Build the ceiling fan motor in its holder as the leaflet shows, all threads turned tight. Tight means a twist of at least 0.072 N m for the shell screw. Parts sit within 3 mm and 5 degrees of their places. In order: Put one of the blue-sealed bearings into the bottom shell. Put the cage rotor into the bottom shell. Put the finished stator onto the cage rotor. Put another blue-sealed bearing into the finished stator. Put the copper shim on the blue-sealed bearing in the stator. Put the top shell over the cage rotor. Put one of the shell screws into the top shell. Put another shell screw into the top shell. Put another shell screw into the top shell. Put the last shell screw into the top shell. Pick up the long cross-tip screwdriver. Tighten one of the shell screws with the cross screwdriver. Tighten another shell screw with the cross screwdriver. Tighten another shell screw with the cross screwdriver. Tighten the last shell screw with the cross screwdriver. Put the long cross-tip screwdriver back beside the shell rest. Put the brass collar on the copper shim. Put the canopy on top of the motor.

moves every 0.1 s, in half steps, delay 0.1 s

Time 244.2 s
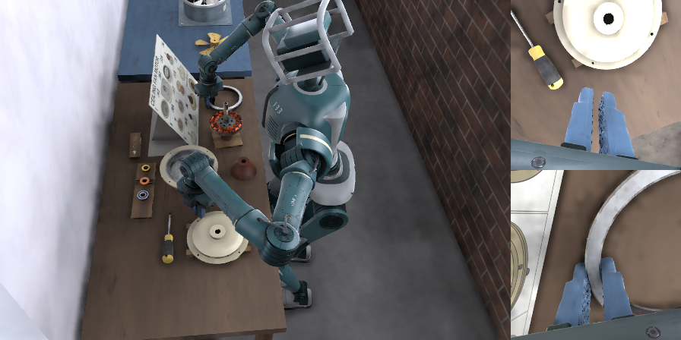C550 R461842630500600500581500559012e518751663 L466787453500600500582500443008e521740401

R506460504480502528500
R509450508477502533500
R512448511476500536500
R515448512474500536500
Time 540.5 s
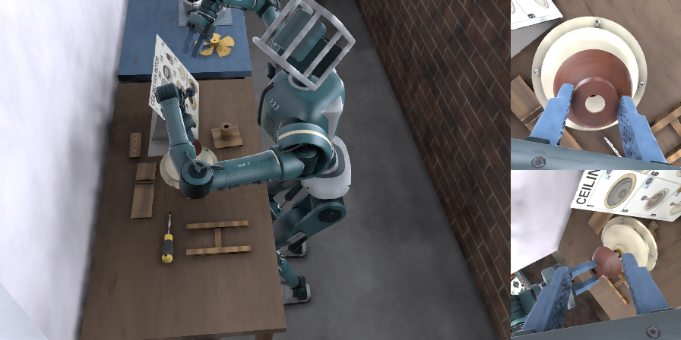C550 R449748590461571442541570558049e516746669 L449788529516598515571499430043e468743451

L500540500
L500518500e500500500
hold
L502500501
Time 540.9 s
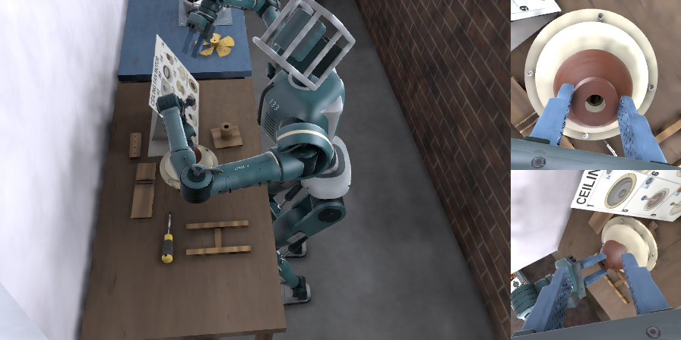C550 R449748590461571442541570558049e516746669 L449795529515598515571500430043e468747451

hold
hold
L502502501
L502506504
L502508504
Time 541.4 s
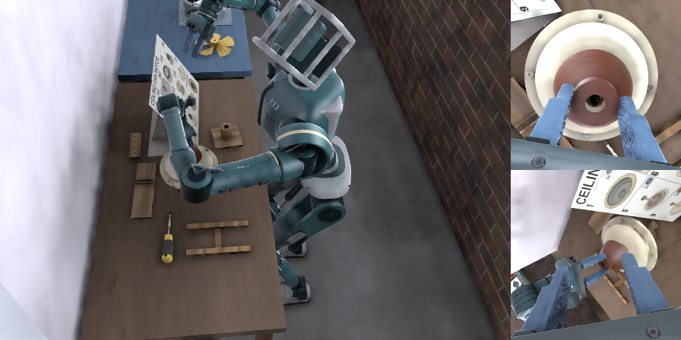C550 R449748590461571442541570558049e516746669 L449796529515598515571500430043e468747450

L500510500
L500512500
L500512500
L500510500
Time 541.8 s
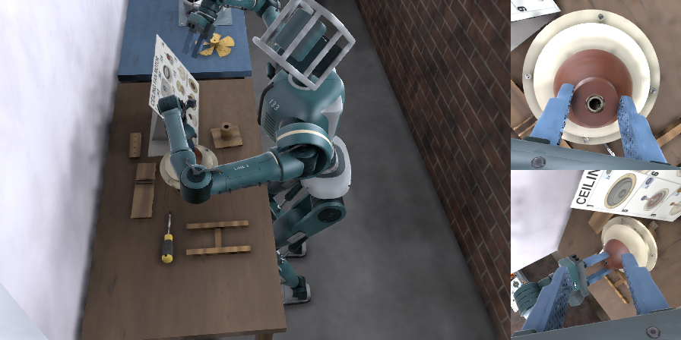C550 R449748590461571442541570558049e516746669 L449798530515598514571500430043e467748451

L500510500
L500510500
L500512500
L500512500
